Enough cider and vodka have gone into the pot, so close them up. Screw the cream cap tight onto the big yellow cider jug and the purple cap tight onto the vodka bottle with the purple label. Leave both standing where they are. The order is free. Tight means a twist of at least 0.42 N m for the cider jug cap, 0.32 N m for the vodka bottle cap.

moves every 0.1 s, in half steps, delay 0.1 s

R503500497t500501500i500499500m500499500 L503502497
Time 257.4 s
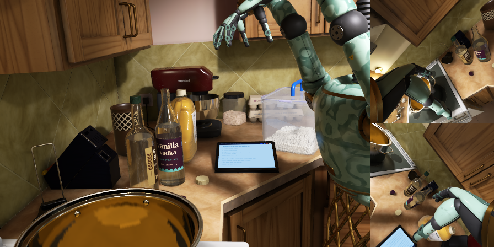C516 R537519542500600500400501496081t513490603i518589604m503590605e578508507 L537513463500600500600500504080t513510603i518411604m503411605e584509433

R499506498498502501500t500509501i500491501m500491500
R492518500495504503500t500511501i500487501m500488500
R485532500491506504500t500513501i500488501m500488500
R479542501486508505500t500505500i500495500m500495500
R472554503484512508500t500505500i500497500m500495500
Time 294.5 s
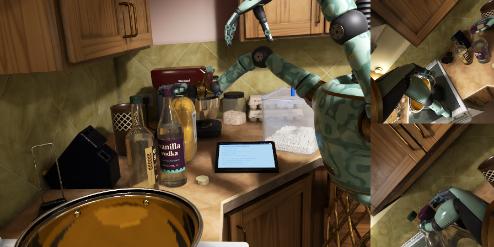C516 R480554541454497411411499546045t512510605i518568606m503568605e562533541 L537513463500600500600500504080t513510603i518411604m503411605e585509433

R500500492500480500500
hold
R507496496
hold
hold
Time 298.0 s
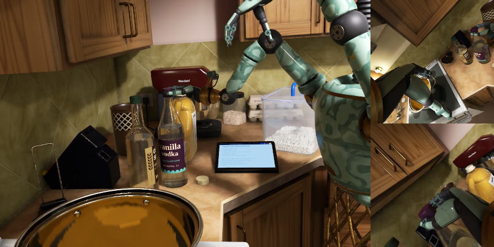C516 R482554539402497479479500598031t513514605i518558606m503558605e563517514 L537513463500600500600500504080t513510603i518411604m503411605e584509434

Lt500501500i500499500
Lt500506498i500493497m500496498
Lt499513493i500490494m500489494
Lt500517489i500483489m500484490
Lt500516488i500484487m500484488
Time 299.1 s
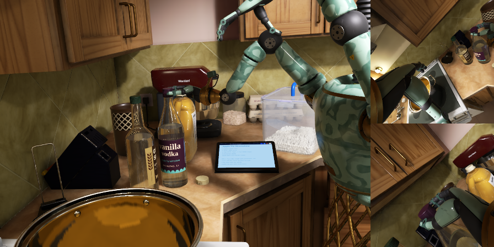C516 R482554539402497479479500598031t513514605i518557606m503558605e563517515 L537513463500600500600500504080t513531589i518390590m503390591e584509434

R502498499t503540484i499474489m501487496 L503508497504500501500
R502492499 L503520495510498500500
R503486497t503540483i500472488m501485495 L506536491518498502500e509480416
R505480495i501472488 L510550492524498504500e499490399
R509476488501496502500t506539483 L510562492530498503500e488502400
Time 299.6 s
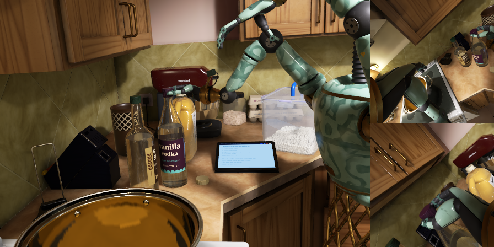C516 R481553539402498479478501598028t509516605i515557605m503557605e564516514 L537520463498599512600501506080t513531589i518390590m503390591e587506416

R516472477501490504500 L508570494534498504500e478516408
R524468469501484504500 L509574496536498505500e466526421
R531470467501478504500 L506574500536498503500e456534437
R532470465501476504500 L499572506536498503500e455536456
R528476464501476502500e510498519 L491570512536496503500e462530472
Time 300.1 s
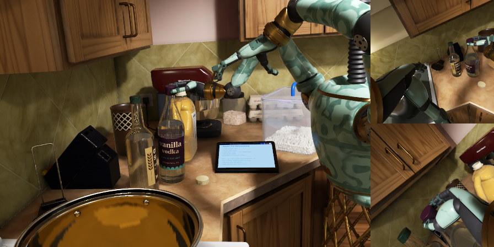C516 R486549532407497463463501593028t504516604i516555605m504558606e572511517 L535540465493589544600503508080t513531589i518390590m503390591e581512394

R524482463501476502500e505502520 L482570514536496503500
R521488464501476502500e502504523 L475568518536498503500
R520490468500476502500e502506523 L472564522536498503500
R519492472502478500500 L469562523536496505500
R519492474501482502500 L468560527536496505500
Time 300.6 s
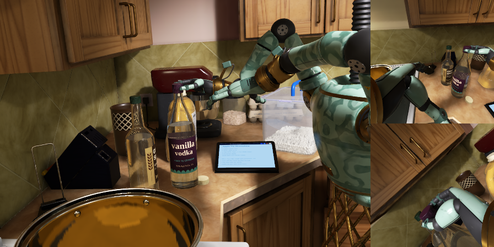C516 R491547523418497443443501582028t508515604i516555605m503556605e577510522 L527557472489569572599503512080t513531589i518390590m503390591e573519391

R519490474501482502500 L468556529536498505500
R517490475501484502500 L466554529536498505500
R516492477501486502500 L464550528538496505500
R518492478500486502500 L464548530538496505500
R518490478500488502500 L464546530538496505500
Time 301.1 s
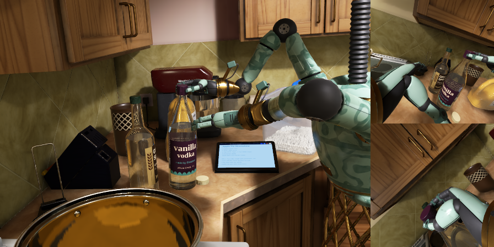C516 R494547517427497432432501573028t506515604i516555605m503557606e580510526 L515572482485540590599502515080t513531589i518390590m503390591e554543393

R515490481501490502500 L466544529536496505500
R515490483501490502500 L467540527532498504500
R512492486501492502500 L469536525528498505500
R509492490501494502500 L474532522524496504500
L477526519520498503500
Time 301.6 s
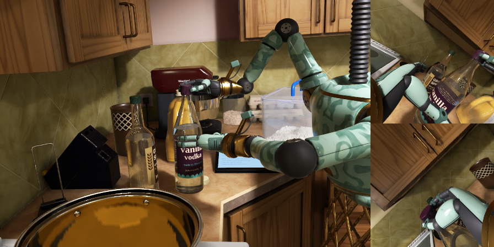C516 R497547514432497426426500568028t507515604i516555605m503556606e581510527 L505582490482512598598501518080t513531589i518390590m503390591e549569400

R505492495 L482520514518498502500
L489516510514498501500
L495512505510498502500
L500506502506498501500
hold
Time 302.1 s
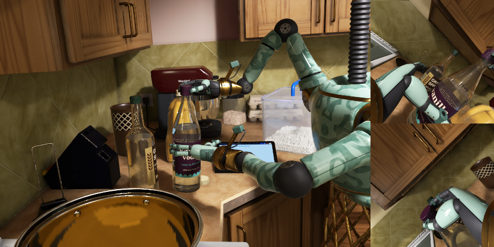C516 R497547514433497426426500567028t506515604i516555605m503557606e581510527 L500586494480501598598500520080t513531589i518390590m503390591e550579405

R507492496 L505496495502500500500
L505496495
hold
L503498505t500496505i500505504m500505504
L500498516
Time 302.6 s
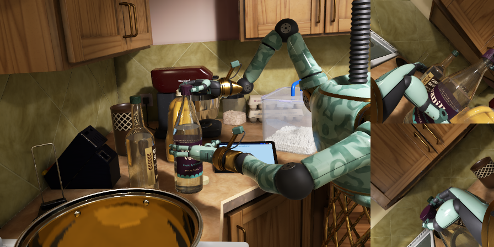C516 R497547513433497426426500567028t507515604i516555605m503557606e581510527 L500586495480500598598500520080t513530590i518391590m503390592e550579406

L497498528t500496504i500505504m500505504
L495498538t500497502i500505504m500505504
L494498540i500504503m500505503
L497498538i500504503m500504503
L498496534t500498502
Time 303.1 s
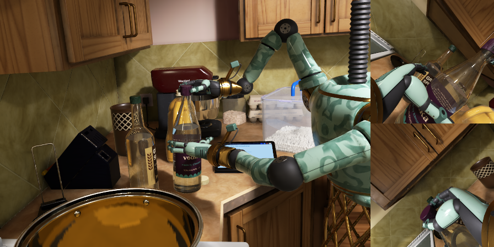C516 R497547514433497426426500567028t506515604i516555605m503557606e581510528 L497587504481500598598500519080t513526594i518398596m503398597e549579414

L499496529t500497502
L503496521t500498501i500502501m500502500
L504496516t500492504i500507503m500504501
L506496508t500499500i500501500m500501500
Li500498499m500498500
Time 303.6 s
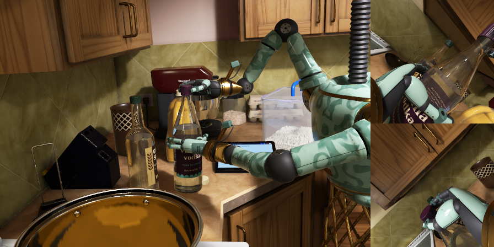C516 R497547514433497426426500567028t507515604i516555605m503557606e581510527 L495587512481500598598500519080t513519598i518404599m503402599e550579425

Lt500503499
hold
hold
Lt500495503i500504503m500506503
hold
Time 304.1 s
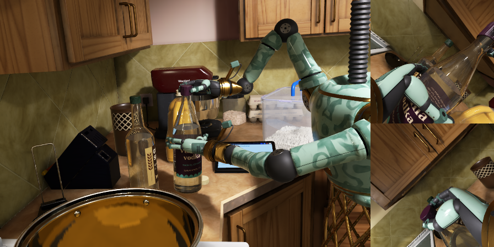C516 R497547514433497426426500567028t507515604i516555605m503557606e581510527 L495587512480500598598500520080t512522597i518400598m503400599e550579425

Li500505503m500505503
Li500506503m500504503
Lt500498501i500505503m500504503
Li500504503m500505503
Lt500504498i500504503m500506502
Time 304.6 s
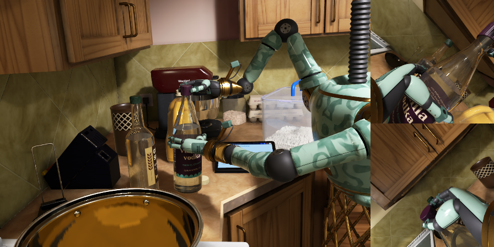C516 R497547514433497426426500567028t507515604i516555605m503557606e581510527 L495587512480500598598500520080t512516600i518407602m503407604e550579425

Li500506503m500506501
Li500502501m500505501
Lm500505500
Lm500505500
hold
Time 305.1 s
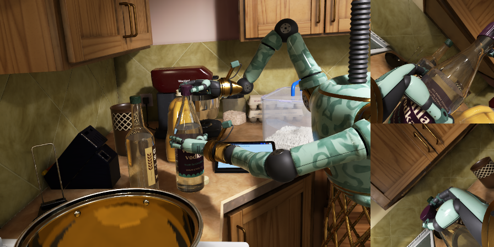C516 R497547514433497426426500567028t507515604i516555605m503557606e581510527 L495587512480500598598500520080t513520598i517410604m504416605e550579425

Lt500496501i500503501m500501500
Lt500485505i500511503m500505500
Lt501471507i500521504m500510500
Lt502461505i499527503m500516500
R507492496501504502500 L509496496500496500500
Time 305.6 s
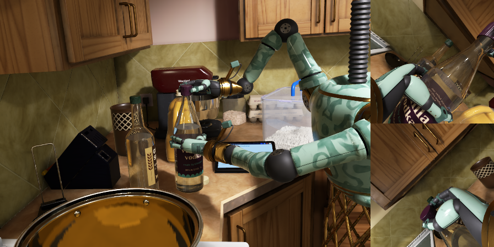C516 R497547514433497426426500567028t507515604i516555605m503557606e581510527 L495587512480500598598500520080t512514601i518415605m504416605e550579425

R508492494501512502500 L509496496500486500500t502460502i499529501m500521498
R508490492501518502500 L512494495500480500500
R510492492500520502500 L512496495500480500500i499529502
R510492492501522502500 L512496495500480500500e511510532
R508492494501522502500 L509496496500478500500
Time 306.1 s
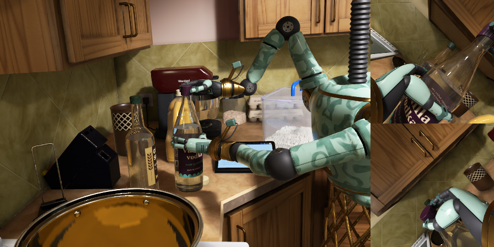C516 R497547513422497438438500578028t507515604i516555605m503557606e580508519 L495587512465500594594500535080t512513602i517415605m503416605e551580428

R508492494500520502500 L509496496500482500500
R507492496500520502500
R507492496501522502500m501483492 Lt501462502i500530502
R508492494501524502500
R508492492501524502500
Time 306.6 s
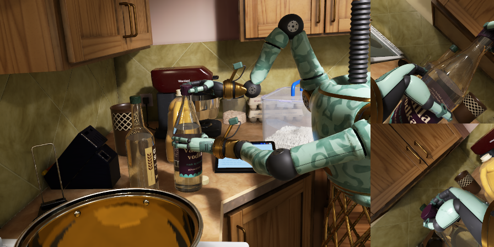C516 R497547514413497452451500587028t507517603i516557606m504558607e580507511 L495587512459500591591500541080t512513602i517414605m503415605e552581431

R508492494501522502500
R509492496501518502500
Rt509537485i500471486 Lt503463502
R506492500501506502500
hold
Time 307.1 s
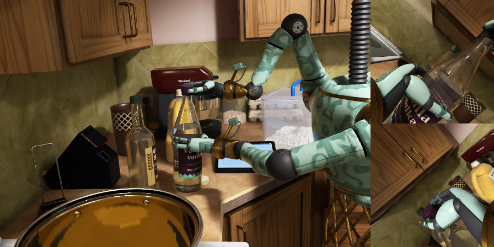C516 R497547513407496463462500593027t507518603i517557606m504558607e580507504 L495587512459500591591501541080t511513602i518414605m504415605e552581431

hold
R505490497501496502500 L506496493500498500500t501482504i499515503m500511500
R505490497501490502500 L504496493502502500500t499500500i500501500m500501500
Re483506510 L505496495500504498500t499501499i500499500m500499500
R507492498503500503500i499473488m500484493 L505498495500504498500t500503498i500498499m500497500
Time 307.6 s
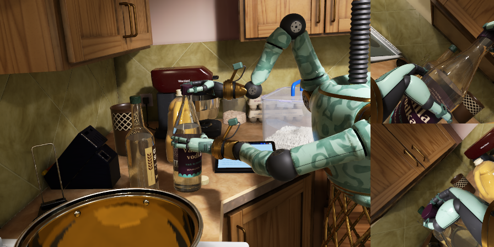C516 R497547513410496457457501590027t507517603i518556606m504558606e580507506 L495587512462500592592500538080t510515601i518413605m504414605e552581429

L507498496500506500500t501503498i500497499m500496500
L506496493500506500500t502505497i500492496m500490496
L511496482t504510493i500483489m500486492
L516496469t505514490i500479486m500480487
L521496458t500510492m500485489
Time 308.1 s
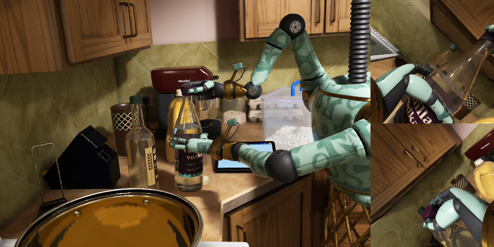C516 R497547514409496458458500591027t506517604i517556605m504557606e579507506 L496587510466500594594500534080t513524596i518402600m504402600e551580427

L523496448t500506494i500491492
R502492500502504500500 L524496444i500497497
R499492506502506500500 L524498446t498500499
R495492511500508502500 L520498452t499500500e504508460
R491492518500510502500 L519498457t499500500
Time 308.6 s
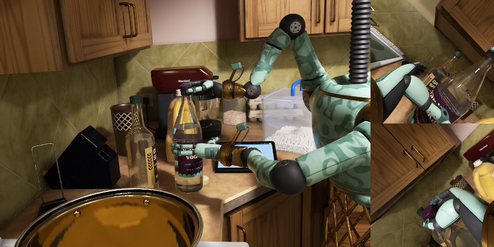C516 R496547515408496461461500592027t507517604i516556605m504557606e578507506 L501587496465500594594500535080t513531589i518390590m504390591e551581411

R488492524500512502500 L517498465
R485492527500514500500 L516498471
R480492530500518500500 L515498475
R477492533500520502500 L511498480
R478492532500520502500 L509498488
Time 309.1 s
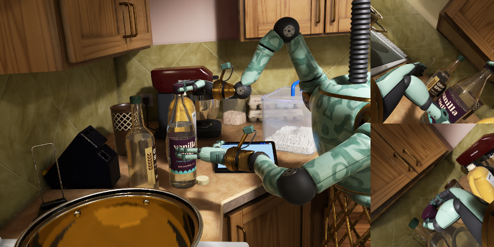C516 R489548525403496475475502597027t506517604i516556605m504557606e573510505 L504587489465500594594500535080t513531589i518390590m504390591e552582403

R480492532500520502500
R482492531500520502500
R483492529500518500500e465524493
R485492525500516500500e464526495
R488494522500514502500e465526499
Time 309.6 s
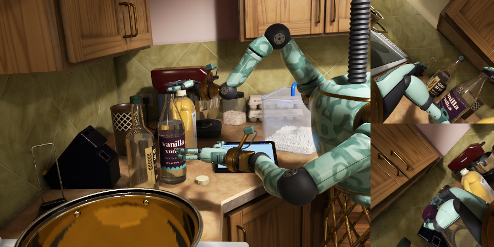C516 R482548534400497491491504600027t505517603i517556605m504557606e568513504 L504587489466500594594500534080t513531589i518390590m504390591e552582403

R491498518500512502500
R496502517500510500500
R500504515
R506508510501502502500
R509506506
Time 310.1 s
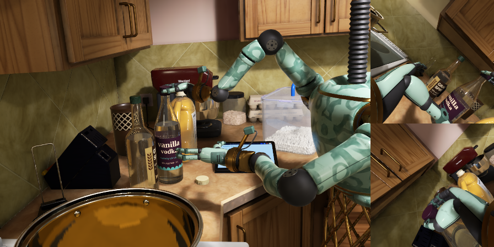C516 R478552540400496500500505600027t505517603i517556605m504558606e563517504 L504587489466500594594500534080t513531589i518390590m504390591e552582403

R509504506502500500500
R507502504
R505502503
hold
R502500500
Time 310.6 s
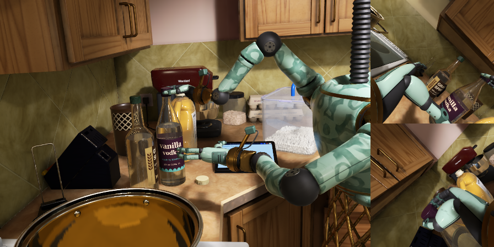C516 R479553542400496500500505600027t508517604i517556605m504557605e561518506 L504586489466500594594500534080t513531589i518390590m504390591e552582403

hold
Rt506539484m500486494
hold
hold
L505498495
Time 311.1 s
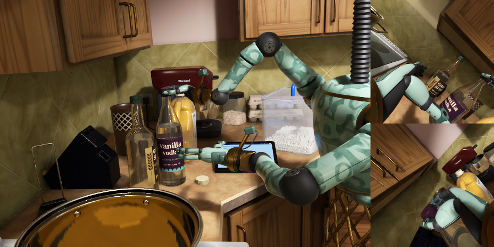C516 R479553542400496500500505600027t508517604i517556605m503557605e561519506 L504587489466500594594500534080t513531589i518390590m504390591e552582403

hold
L505498495
hold
hold
Rt505539484
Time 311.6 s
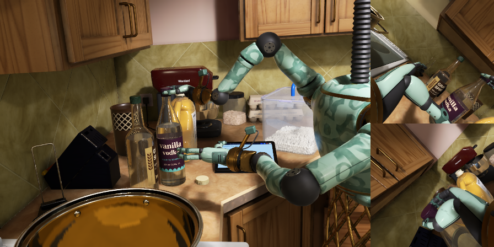C516 R479553542400496500500505600027t508517604i517556605m503557605e561519506 L504586488466500594594500534080t513531589i518390590m504390591e552582403

R505502497502500499500t502523494i500485495m500492497
R505502497508500500500t500502500i500498500m500499500
R505502495510500500500t500499500i500501500m500501500
R505500497t499498500i500502500m500503500
R505500497t499497499i500503499m500504499
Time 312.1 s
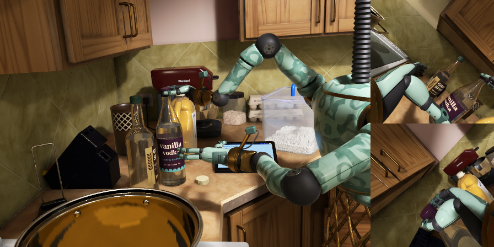C516 R479553542400496500500500600032t509514604i517558606m503559606e560520506 L505586488466500594594500534080t513531589i518390590m504390591e552582403

R507500498t500495499i500507499m500507499 L502498499
R515500500t502489500i500516499m500514500
R525498498t503488500i500518499m500516500
R538500497t503491501i500513500
R550506498500500498500t502496500i500505500m500506500
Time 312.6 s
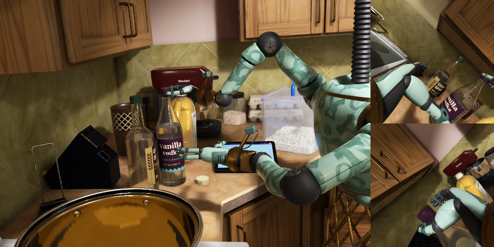C516 R484554542400496500500500600062t511502604i517577605m503576605e562518506 L505586488466500594594500534080t513531589i518390590m504390591e552582403

R556524500501500494500
R551550501500500490500
R541572502500498485500
R528588505500498484500e459540508
R524596502500498484500
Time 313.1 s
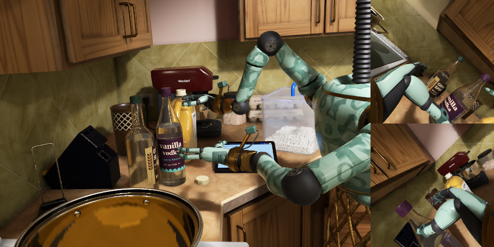C516 R496570543400507499499500600064t512501604i517577605m503578605e559521508 L505586488466500594594500534080t513531589i518390590m504390591e552582403

R532596498500498484500
R543590492500498484500
R554584489500498484500
R559578486500496484500
R557570485502496484500
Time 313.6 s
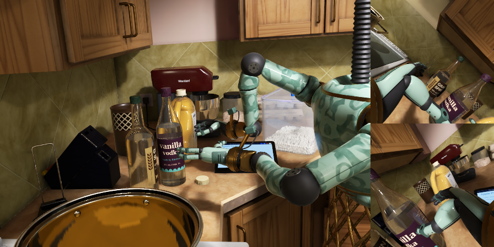C516 R507595542403522496496500600064t512501604i517577605m503578605e548536510 L505586488466500594594500534080t513531589i518390590m504390591e552582403

R553564486501498486500e477558494
R547562487499500487500
R538560487499498487500
R530556489501498488500
R523550491500498490500
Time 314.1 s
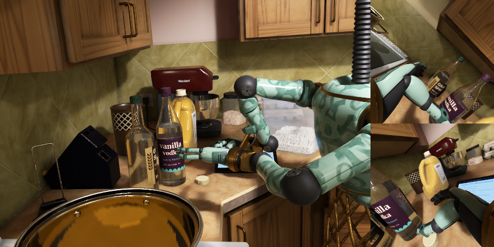C516 R519613539406534495494500600064t512501604i517577605m503578605e543552510 L504586488466500594594500534080t513531589i518390590m504390591e552582403

R514546493500500492500
R505540495500500494500
R499534496500498494500
R497526497501498494500
R497518497501500496500
